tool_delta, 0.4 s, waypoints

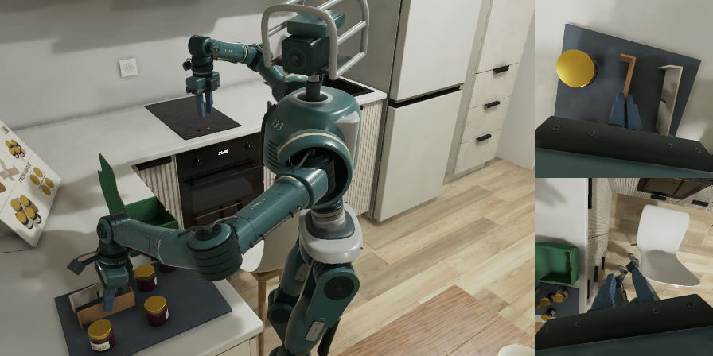R -204 537 1398, -1 100 0, 56 0 83, 30. L -380 788 792, -21 97 -13, -52 0 85, 2. Base. Camera 839, 0 49 87, 100 0 0

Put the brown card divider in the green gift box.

R500500500 L492512428500499499498
